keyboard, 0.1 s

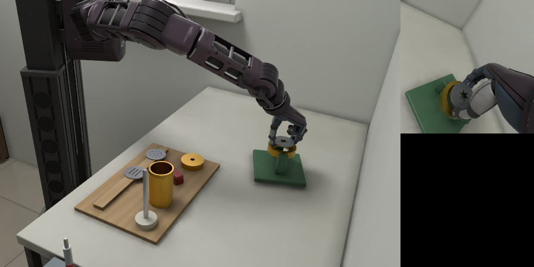R 243 474 827, 0 100 3, 94 -1 34, 48, tips 13 6 105, 20 67 106, 5 67 105, -8 35 50, -18 34 45. Base. Camera 569, 3 49 87, 100 -6 0

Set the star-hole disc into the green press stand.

> f1 s1 x15
